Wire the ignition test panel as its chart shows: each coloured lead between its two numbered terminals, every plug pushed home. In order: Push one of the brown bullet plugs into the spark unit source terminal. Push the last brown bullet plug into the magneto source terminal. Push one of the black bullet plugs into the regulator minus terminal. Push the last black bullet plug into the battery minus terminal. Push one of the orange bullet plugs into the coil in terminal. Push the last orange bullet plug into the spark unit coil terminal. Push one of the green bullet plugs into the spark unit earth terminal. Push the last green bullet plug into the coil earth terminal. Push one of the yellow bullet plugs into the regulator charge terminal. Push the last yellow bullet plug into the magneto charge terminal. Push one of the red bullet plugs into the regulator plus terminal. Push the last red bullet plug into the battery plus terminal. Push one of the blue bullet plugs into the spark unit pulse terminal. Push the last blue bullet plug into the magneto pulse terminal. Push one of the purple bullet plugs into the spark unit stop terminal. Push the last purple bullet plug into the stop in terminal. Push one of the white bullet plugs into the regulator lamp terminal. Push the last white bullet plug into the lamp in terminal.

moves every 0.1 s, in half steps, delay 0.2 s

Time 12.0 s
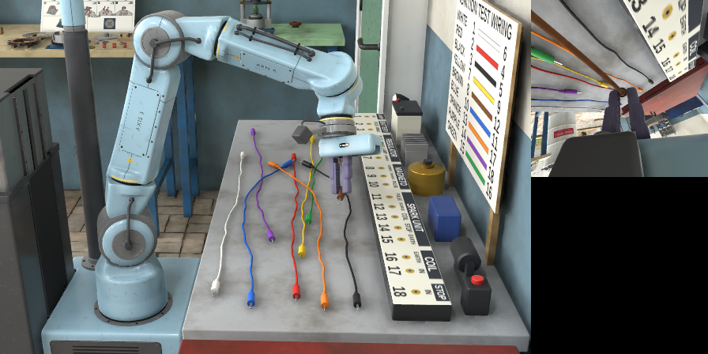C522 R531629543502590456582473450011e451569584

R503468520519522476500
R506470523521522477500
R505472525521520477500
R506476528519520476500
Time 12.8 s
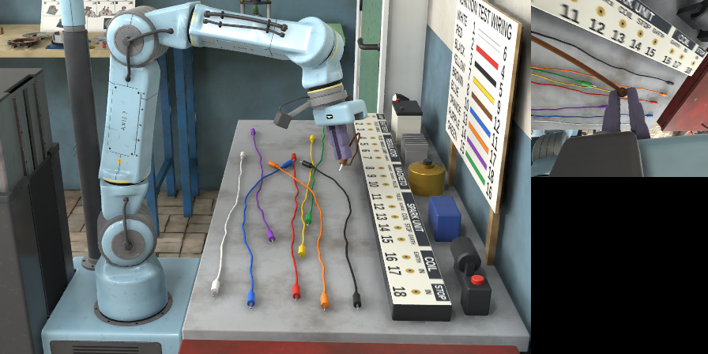C522 R533617554526595480549470418011e440567581

R521502529520520474500
R526508523520522474500
R531514519521522477500
R532518512521522477500
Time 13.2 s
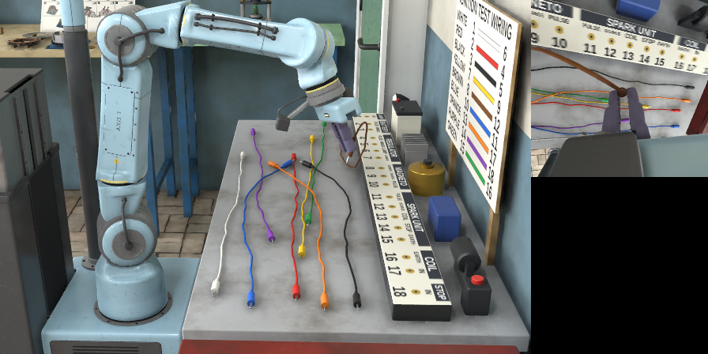C522 R537616560540591490529476407011e436567580

R530520507519522476500
R530520502519520476500
R530522500520520474500
R532526499518520478500
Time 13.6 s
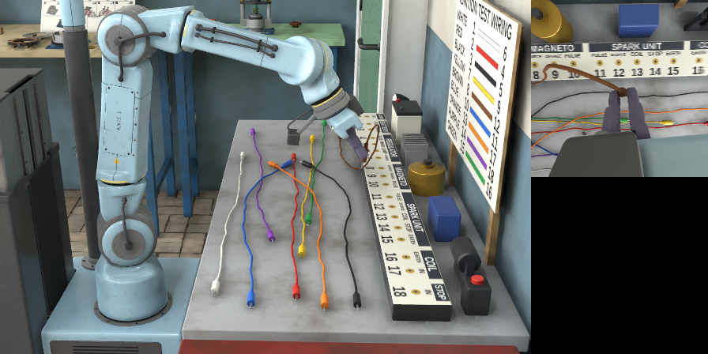C522 R544620563554584495510488401011e436567580

R544540498513514484500
R551550498506508492500
R540548496
R525540500
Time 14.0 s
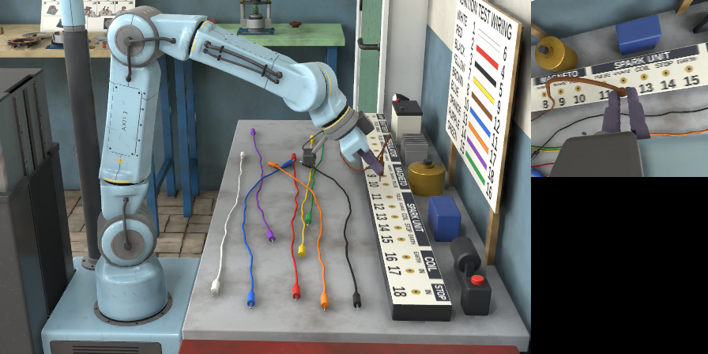C522 R553628563565576497497499400011e441567581

R511528501
R504514500
R501506498
R500504500
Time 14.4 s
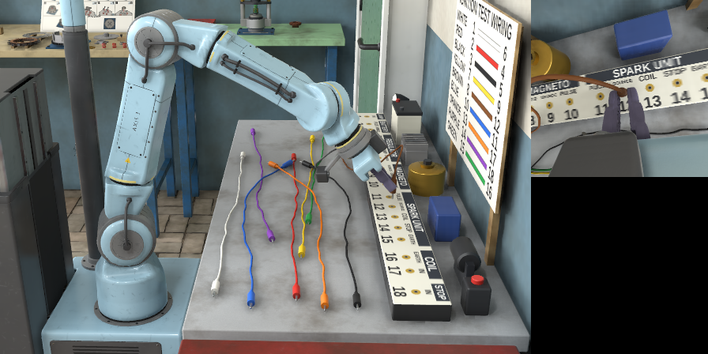C522 R557635563565576497496500400011e449569582

hold
hold
hold
hold
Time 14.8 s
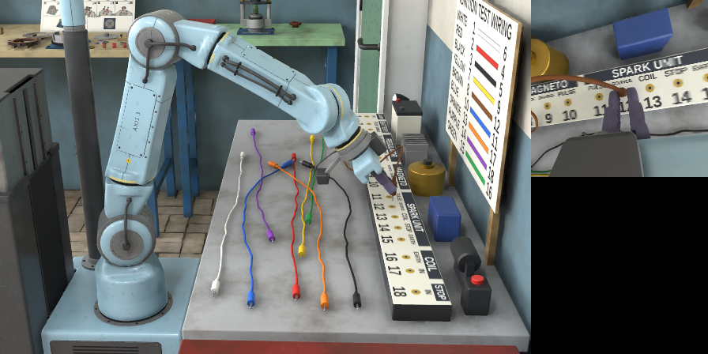C522 R557636563565576497496500400011e450569582

R503506504
R503512506
R503514504
R500512500
